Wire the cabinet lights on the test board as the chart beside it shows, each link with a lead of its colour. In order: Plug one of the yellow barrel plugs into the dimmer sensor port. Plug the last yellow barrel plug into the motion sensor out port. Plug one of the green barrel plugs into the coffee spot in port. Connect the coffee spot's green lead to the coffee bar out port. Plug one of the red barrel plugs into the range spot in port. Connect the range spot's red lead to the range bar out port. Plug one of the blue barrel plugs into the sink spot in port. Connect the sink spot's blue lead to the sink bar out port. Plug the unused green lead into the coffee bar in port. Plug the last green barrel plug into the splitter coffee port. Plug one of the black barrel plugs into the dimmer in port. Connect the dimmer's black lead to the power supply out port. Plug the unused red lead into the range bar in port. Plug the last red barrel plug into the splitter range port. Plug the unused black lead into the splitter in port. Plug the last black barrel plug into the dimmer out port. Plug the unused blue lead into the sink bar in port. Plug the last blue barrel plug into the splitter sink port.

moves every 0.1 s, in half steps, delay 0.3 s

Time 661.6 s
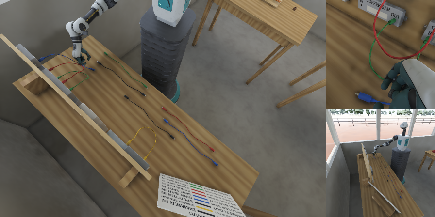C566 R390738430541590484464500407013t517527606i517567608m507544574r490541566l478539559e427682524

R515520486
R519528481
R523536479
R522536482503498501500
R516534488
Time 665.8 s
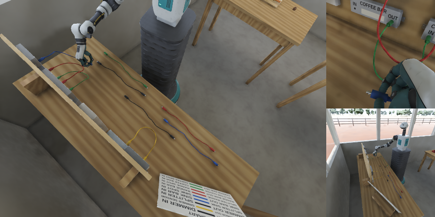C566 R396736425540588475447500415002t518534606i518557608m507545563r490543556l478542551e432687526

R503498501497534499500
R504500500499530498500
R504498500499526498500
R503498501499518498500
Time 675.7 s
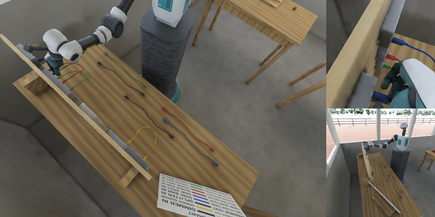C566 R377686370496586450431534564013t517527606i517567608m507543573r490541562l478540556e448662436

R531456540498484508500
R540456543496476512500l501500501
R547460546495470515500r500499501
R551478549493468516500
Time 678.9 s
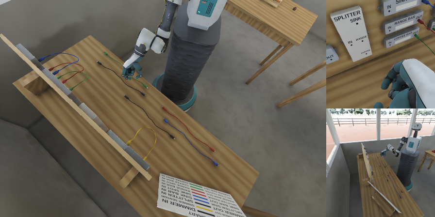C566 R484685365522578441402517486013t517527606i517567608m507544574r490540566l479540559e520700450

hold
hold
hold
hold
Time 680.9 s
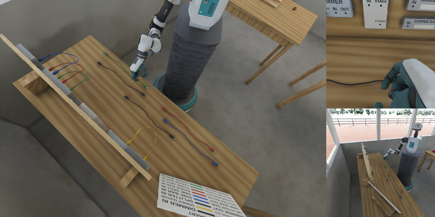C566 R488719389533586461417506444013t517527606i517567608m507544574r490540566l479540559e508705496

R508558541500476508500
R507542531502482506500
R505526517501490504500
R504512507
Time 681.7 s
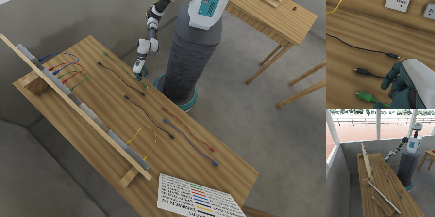C566 R491738403533590471434500425013t517527606i517567608m507544574r490540566l479540559e505699515

hold
R501498498
R503498495
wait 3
R503504495
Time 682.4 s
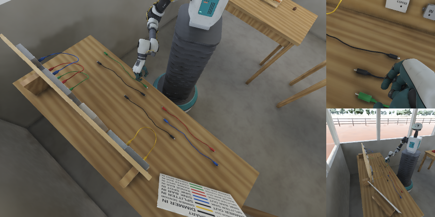C566 R491738403533590471434500425013t517527606i517567608m507544574r490540566l479540559e506699515

R505510490
R510520483500498500500
R514532475
R513536471
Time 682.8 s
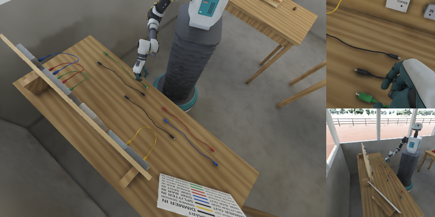C566 R491739402533590471434500425013t517527606i517567608m507544574r490540566l479540559e507700513

R512538476
R510536483
R505530490
R503524495
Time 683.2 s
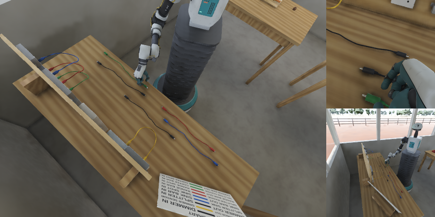C566 R493747397533590471435500424013t517527606i517567608m507544574r490540566l479540559e516705507

R502520499
R502512499
R502506499
R502504499
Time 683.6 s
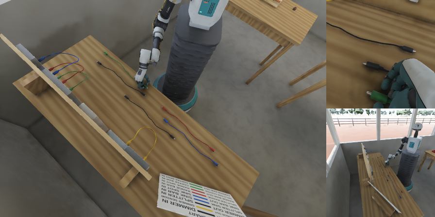C566 R494753396533590471435500424013t517527606i517567608m507544574r490540566l479540559e519707505

R502504499500500500500
hold
Rt500500501
Rt500505501i500495501
hold
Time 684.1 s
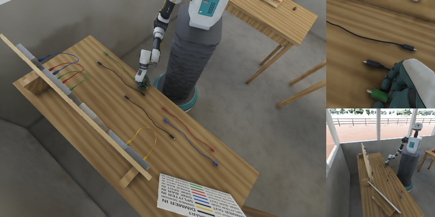C566 R494754396533590471435500424013t517527606i517567607m507544574r490540566l479540559e519707505

hold
Ri501495500
Ri501495500
Rt500502500i501495500
Rt500503500i500499500
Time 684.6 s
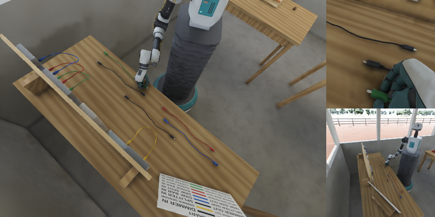C566 R494753396533590471435500424006t518532606i518562608m507544574r490540566l479540559e519707505

Rt499501499i500497499
Rt500505497i501494497m500500497r500500497l500500498
Rt500507496i501491495
Ri501492496m500500497r500500497l501500497
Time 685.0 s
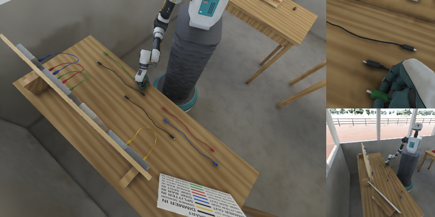C566 R494753396533590471435500424003t518533606i519559608m507544574r490540566l479540559e519707505

Rt500508497i501491497m500500497r500500497
Rm500500497r500500497l501500498
Rm500500497r500500497l500500498
hold
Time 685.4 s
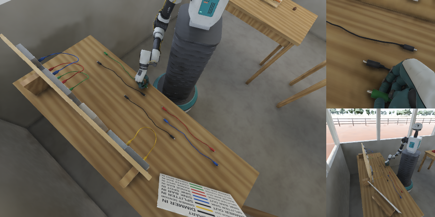C566 R494754395533590471435500424001t518534605i519557607m507544570r490540563l479540556e519707505

R502502501i502492495m500500497r500500497l500500498
R502494501
R502482499499500498500m500500497r500501498l500501498
R501458498497500497500t501507497i501493497m500501498
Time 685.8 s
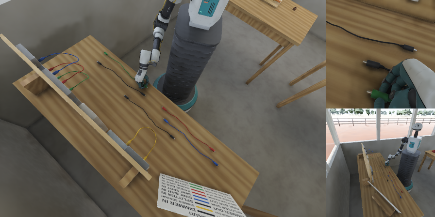C566 R494754395533590471435499424001t518534606i518557608m507544567r491540559l479540554e519707505

R500438500496500495500t501504498i500496498m500501498r499501499l500501499
R498422499496500495500t501503498r499501499l500501499
R496412493494502493500r499502499
R489408482492508494500
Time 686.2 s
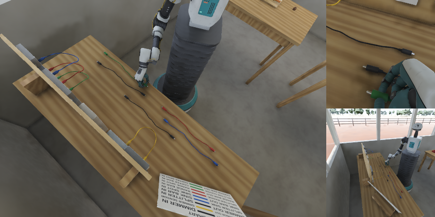C566 R494746395535588469434500424002t518534606i519557608m507545563r490541557l479541552e515705507

R483408476491512492500t500503499m500500501
R474406468491516492500
R471406465491518492500
R471404463490520493500
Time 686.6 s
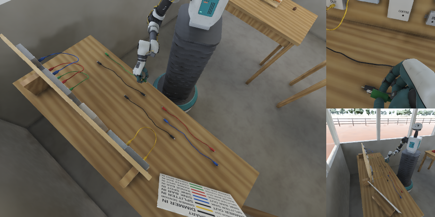C566 R491727392538585463431499428002t518534606i518558608m507545563r490542556l478542551e504701507

R469404465490520493500
R470402467490520493500
R471402471488520493500
R471402473488520493500
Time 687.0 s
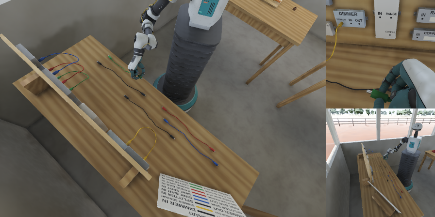C566 R484706385536579451421499439003t518534606i518558608m507545564r490542556l478542551e492696500

R472400475488522493500
R473402479488522493500
R474402481486520494500
R474398482486522494500
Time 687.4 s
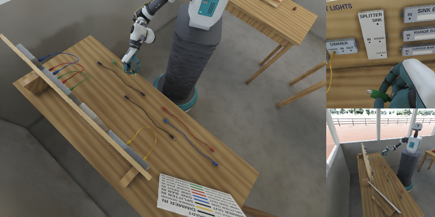C566 R477685378532572439412499452003t518534606i518558608m507545564r490542556l478542551e482689491

R475398484486522494500
R475398486484522494500
R476400488484522496500
R478410490486520496500
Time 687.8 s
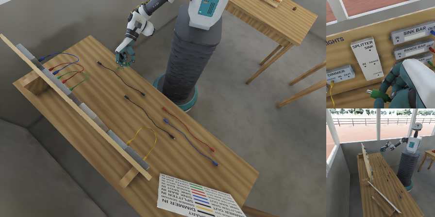C566 R470663375525564427406499467003t518534606i518558608m507545564r490542556l478542551e477684481

R482420488489518497500
R487444491491512498500
R494464493494508500500
R499482498
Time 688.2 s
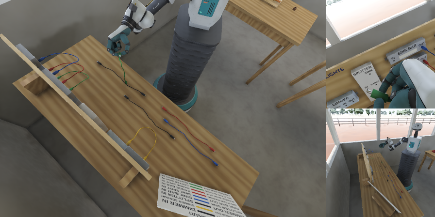C566 R464644372516555418402500481003t518534606i518558608m507545564r490542556l478542551e479682465

hold
hold
hold
hold
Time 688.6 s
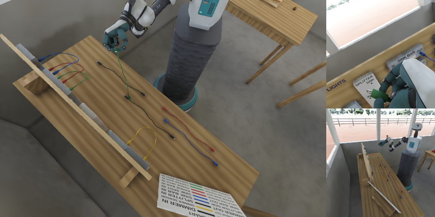C566 R463639371513553416401500485003t518534606i518558608m507545564r490542556l478542551e481682460

hold
R504496501
hold
hold
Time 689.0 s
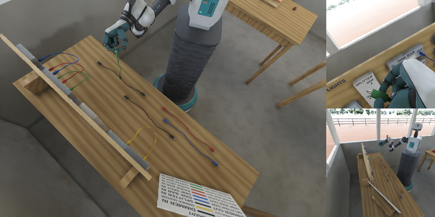C566 R463640371513553416401500485003t518534606i518558608m507545564r490542556l478542551e481682460

hold
B501500500
B507499500
B516499500
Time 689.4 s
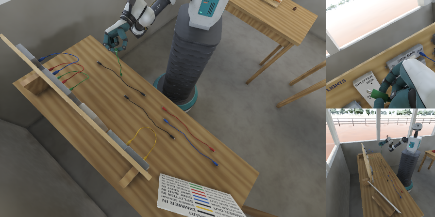C566 R463639371513553416401500485003t518534606i518558608m507545564r490542556l478542551e481682460

B525498499
B533497499
B540497499
B543497499
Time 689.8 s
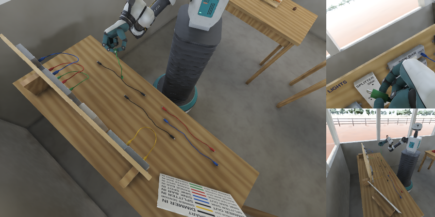C566 R462639367513553416401500485002t518534606i518558608m507545564r490542556l478542551e479682454

B544497499
B542497499
B538497499
B533497499
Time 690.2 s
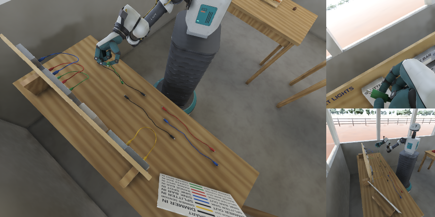C566 R456640347512553416401500485003t518534606i518558608m507545564r490542556l478542551e474682437

B525498499
B515499500
B506499500
hold
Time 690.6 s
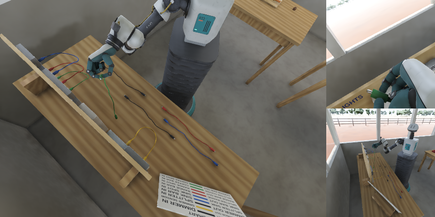C566 R451640333512553416401500486003t518534606i518558608m507545564r490542556l478542551e469682424

hold
hold
hold
hold
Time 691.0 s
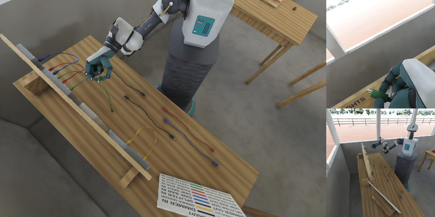C566 R451639334512553416401500486003t518534606i518558608m507545564r490542556l478542551e469682423

hold
hold
hold
hold
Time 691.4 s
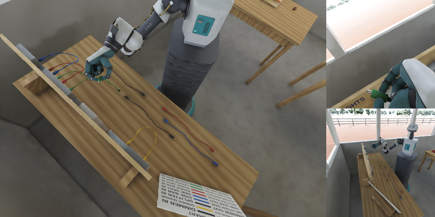C566 R451640333512553416401500485003t518534606i518558608m507545564r490542556l478542551e469682422

hold
R504504501
R504514501502502499500
R504530501504504501500
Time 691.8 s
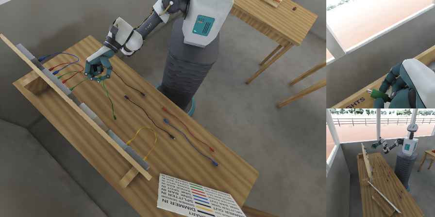C566 R451639333512553416401500486003t518534606i518558608m507545564r490542556l478542551e469682422

R506546500504506501500
R507558502504508501500
R505568503507510502500
R498572507511512501500
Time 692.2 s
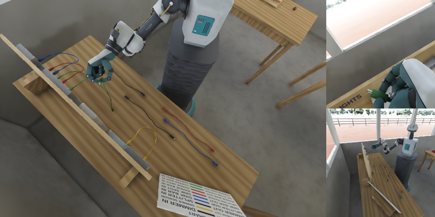C566 R451646333510555417401500488003t518534606i518558608m507545564r490542556l478542551e473686423

R491576511512516499500
R478580517516522497500
R469582522518526497500
R466582525518526497500
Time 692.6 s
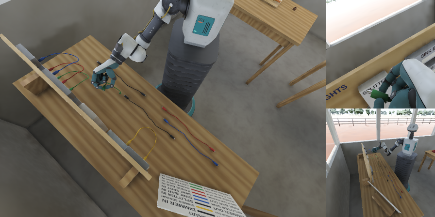C566 R450663335502560420400501497003t518534606i518558608m507545564r490542556l478542551e482694427

R464582525519526494500
R460584526519528494500
R459584525519528494500
R461584524519526492500
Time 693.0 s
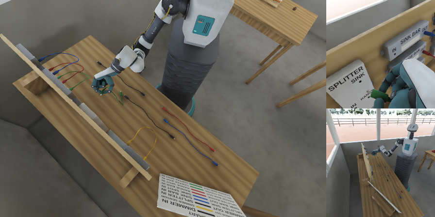C566 R441682340490571430401503517003t518534606i518558608m507545564r490542556l478542551e486698431

R461584524518526491500
R460584526517528489500
R458584527516528489500t499504498
R459582525516526489500
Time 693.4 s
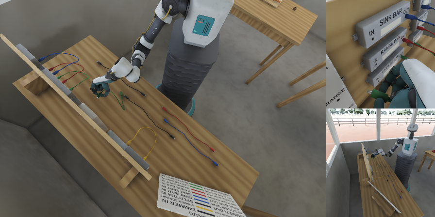C566 R432701346482581444407505536003t518534606i518558608m507545564r490542556l478542551e487699432

R459584525516526489500t500503498m500500499
R464574521513524488500t500504498i501495497
R470562519511520488500t500505498i501494497
R477542515508514493500t500506497i501493496r500501499
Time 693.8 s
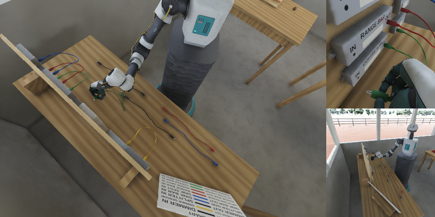C566 R422721352479588458417507555002t517534606i518558608m507545564r490542556l478542551e487698429

R488524510503508497500t500505498i501494497
R497510505t501504498i501495497
R501500504t501503499i501496498
hold
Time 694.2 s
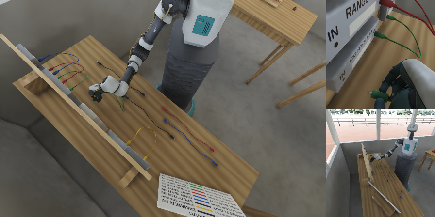C566 R417732355481592465424509565002t517534606i518557608m507545563r490543556l478542551e486696425

hold
Rt500503498m500500501r500500501
hold
hold
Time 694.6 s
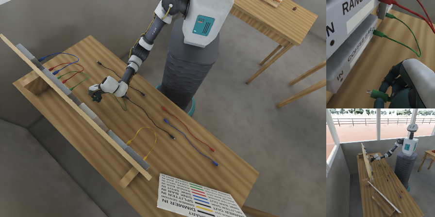C566 R416733356481592465424509565002t518534606i519558608m507545563r490543556l478542551e486696425

R500496500
hold
hold
hold
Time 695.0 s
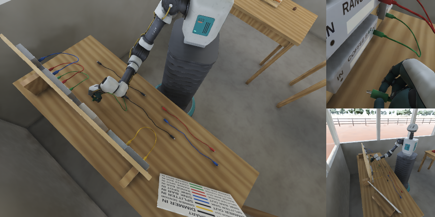C566 R416733356481592465424509565002t518534606i519558608m507545564r490543557l478542551e486696425

R499496498500502500500
R496496493t500504498i501495497m500500499r500500499
R489496483498502501500
R482496476499504502500
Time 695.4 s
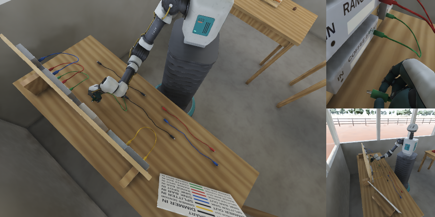C566 R416733355480592465425509565002t518534606i519558608m507545564r490543557l478542551e486696425

R479496473499504502500
R479496473499504502500
R481496478499504502500
R487494483498504501500
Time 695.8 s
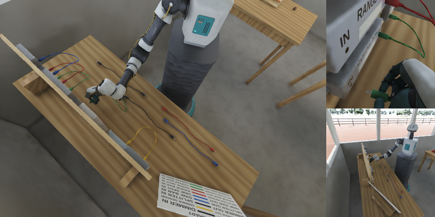C566 R412733350479591465426509567002t518534606i519558608m507545563r490543556l478542551e486693418

R492494488
R495496491500502500500
R496496495501502502500
Rt501505498i501494497
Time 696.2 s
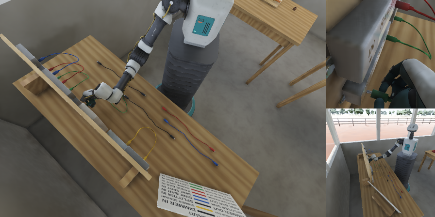C566 R408732346478591465428509569002t518534606i519558608m507545563r490543556l478541551e485690411

R499496496t502506498i501493497
Rt502507497i501492496
Rt502508496i501491495
Rt502509496i502490495
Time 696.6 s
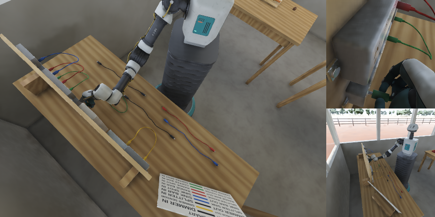C566 R408733346477591465429508569002t517534606i519558608m507545563r490543556l478542551e485689410

hold
hold
R499494496500502500500t503516491i503484490m500500501
R498494492500504500500t504521487i504479486
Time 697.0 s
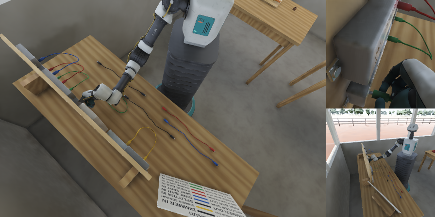C566 R408733346477591465429508569001t517534606i519557607m507545563r490543556l478541551e485689410

R497494488500508500500t504522486i504479485
R493494483500510500500t505523486i505478485m500500499
R491494482500510500500
R490492480500510500500
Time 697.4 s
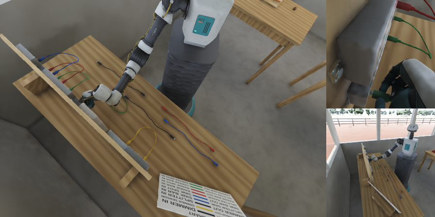C566 R407733345476591466431508572001t517535605i519557607m507545564r490543556l478541551e486687407

R493494483
R494494485498502501500
hold
hold
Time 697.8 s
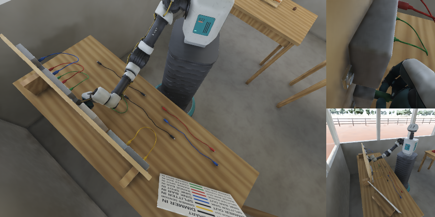C566 R407733344474591469436508577001t515535605i518557607m507545563r490543556l478542551e486683402

R496494493498492501500
R499494496499486502500
R501494502499484502500
R504494505498486501500t505522485
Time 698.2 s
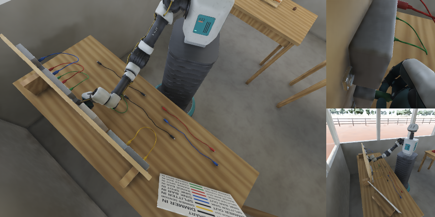C566 R406733344475591468435509576001t515535605i518557607m507545563r490543556l478542551e486684403

R506494507500490500500
R506494507500494500500
Rt503519488i504481488r500501499l500501499
Ri504482488
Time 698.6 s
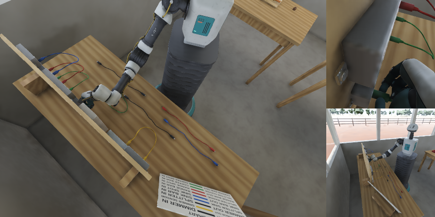C566 R407733344477591465428509569001t517535606i519557608m507545563r490543556l478542551e485688409

Rt503521486i505480486
Rt503523484i505478483
Rl500499501
R505494503i505478484
